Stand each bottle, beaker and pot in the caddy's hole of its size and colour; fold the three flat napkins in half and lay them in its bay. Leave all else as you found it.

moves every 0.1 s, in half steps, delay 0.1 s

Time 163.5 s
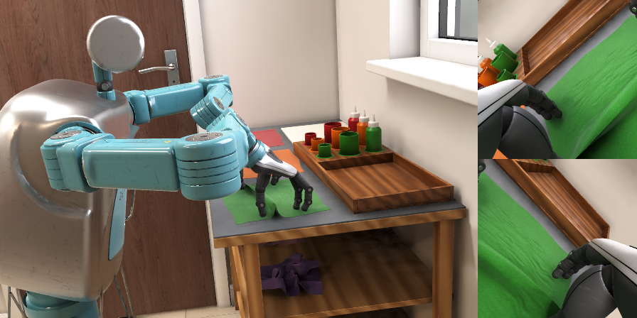C516 R514605518500600500597500523068t515505625i521581625m504596625e484553439 L503605565501600500403501478069t515494624i521415625m504404625e479555633

R502508500i501495500 Lt500493501i500505500
Ri500495500 Li500505500
Ri500495500 Lt500499500
Ri500495500 Li500505500
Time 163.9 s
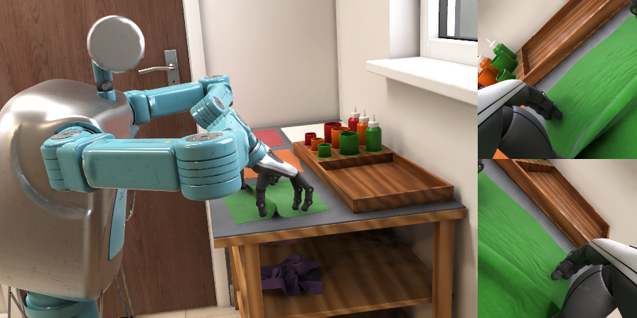C516 R515605518500600500597500523068t515503624i521578626m504595625e484553439 L504605565501600499403500477067t515493624i521418625m504404625e479555633

Lt501500500
Ri500495500 Li500505500
hold
R498510498i500494500 Li500505500
hold
Ri500497500 Lt500498500i500501500m500501501
Rt501514500i500491498m500495500 Lt501484499i500509499m500506500
Rt501527498i500482496m500490500 Lt502471496i500518497m500511500
R498508500t502537495i500476494m500487499 Lt503463493i500523495m500515499
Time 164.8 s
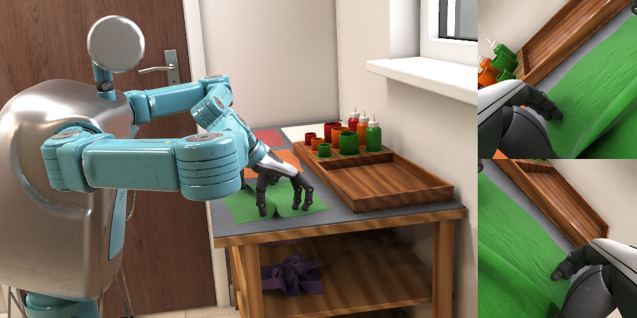C516 R515605518500600500597500523064t515504624i521575625m504593625e484553439 L503605565501600500403500478060t515490624i521423625m504406625e478555633

Rt502536493i500482495m500485499 Lt503468492i499519496m500516499
Rt503529492i499485496m500484498 L500506500t502480493i499514496m501518498
Rt501516494i499488497m500483498 Lt501489496i500511497m501518498
Rt501512496i499488497m500485498 Lt501489496i500511497m500515498
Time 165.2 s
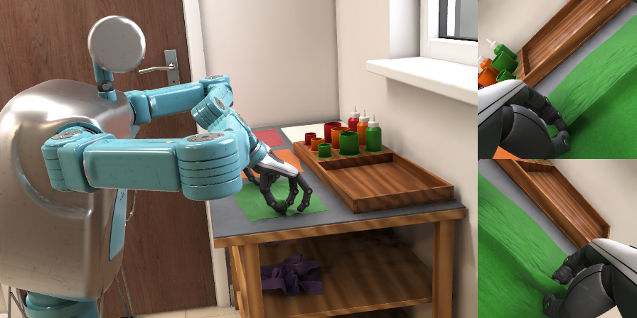C516 R515605518500600500597500523012t517539620i520553620m504579624e484554439 L504605565501600500403501478010t517457618i520443621m504422624e479555633

Rt502515494i500486496m500489499 L498504500t501488496i500513497m500509499
Rt502517493i500484495m500492499 Lt501487495i499515496m500506500
Rt502519492i499483494m500493500 Lt501486494i499517494m500506500
Rt503520492i498481493m500493500 Lt501484493i499518493m500506499
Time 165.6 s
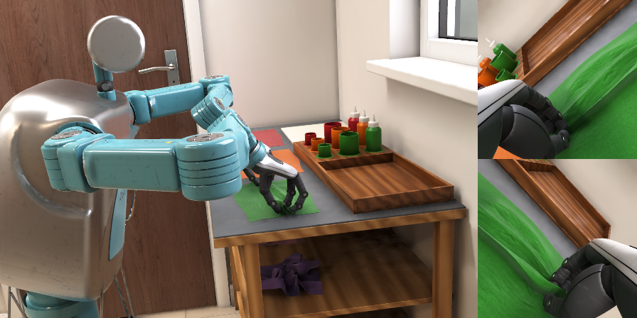C516 R515605518500600500597500523005t515538621i520552623m504565622e484553439 L504605565501600500403500478003t517456619i521443623m504433623e478555633

Rt504521491i500480492m500494499 Lt502483493i499519493m500506499
Rt504523490i498478490m500494498 Lt502482492i498520492m500505499
Rt504524490i498478490m500494499 Lt502483492m500504499
R500508498t504525489i498477489m501494499 L498508500t503482492i496520491m500504499
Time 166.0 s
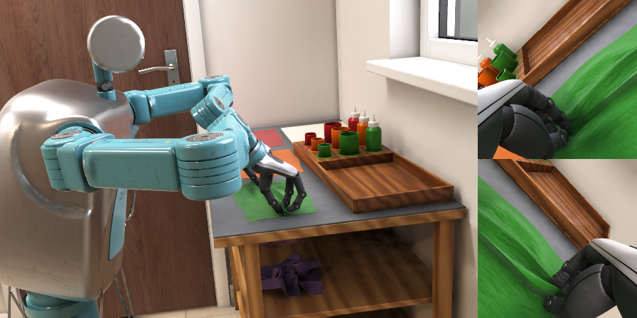C516 R515605518500600500597500523002t515538622i521551625m504560622e484553439 L504605565501600499403500478000t515453619i522445624m504439622e479555633

R500510498t504526489i498476489 Li499522490m500504499
Rt504527488i497476488m500494498
Ri497475487m500494498 L500510504t505481491i499523490m500505499
Rt505528487m500494498
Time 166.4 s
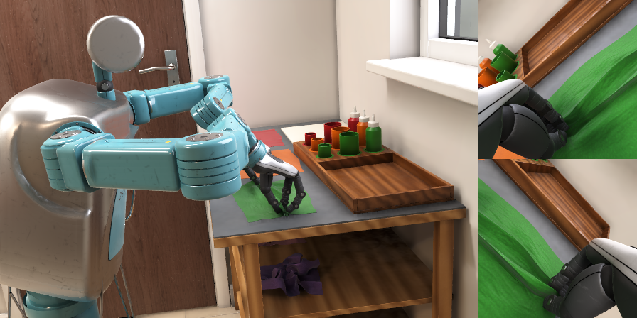C516 R515605518500600500597500523001t514538622i522550626m504559623e484553439 L504605565501600499403501478000t514453620i521445625m504440622e478555633

Lt504480490i498523489m500505499
Lt504479489i497523489
Lm501505498
R500506498 L500506502
R500500498m500493498 L500500502t505478489i497524489
R502486498t505529487 L502484502m500505498
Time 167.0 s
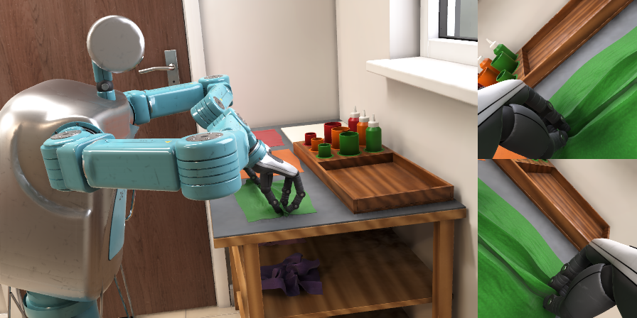C516 R515605518500600500597500523001t514538622i521550626m504558623e484553439 L504605565500600499403500478000t514454621i522446626m505441623e479555633

R502468498 L502466502m500505498
R504456500 L504456502t504476488m500505498
R506452499 L506452503i496524488e494460503
R508452499t505529486m501495497 L506452503e492446501
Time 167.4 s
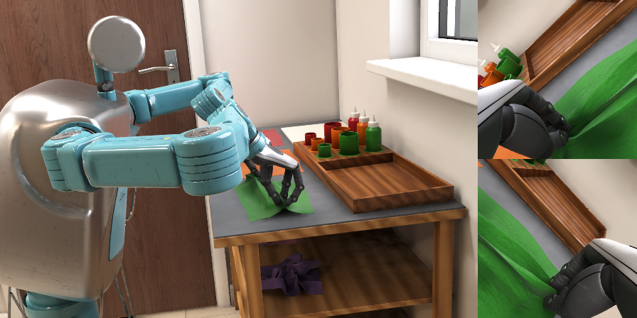C516 R515598518499600500597501523000t514539623i522551626m504556623e484549439 L504597565500600499403500478000t515454621i522447626m504443623e478549633

R506452499 L506450501i496525488m500505498e492450499
R508452499500502500500 L508452501
R510452499 L512454501t505476487m500506498
R514454499500502500500 L518456502502502500500i496526487
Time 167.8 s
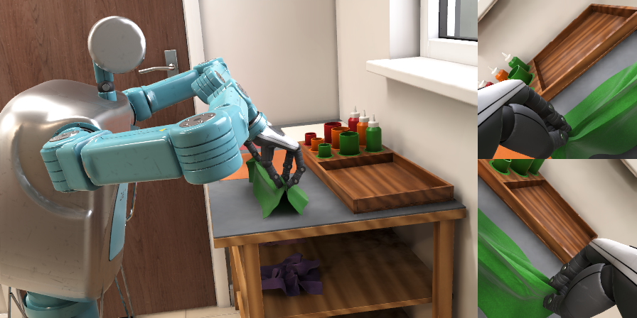C516 R517588518499600500598501522000t514539623i522551626m505556623e483545440 L506587565500600499403500478000t514454622i522447626m504443623e477541633

R518456496500504500500e496474504 L524458502502504500500
R520456496500504500500e496474504 L526460500500504502500t505475487
R522458494500504500500e499480508 L528460500500504502500
R524460494500506500500e499480508 L530462499500504500500
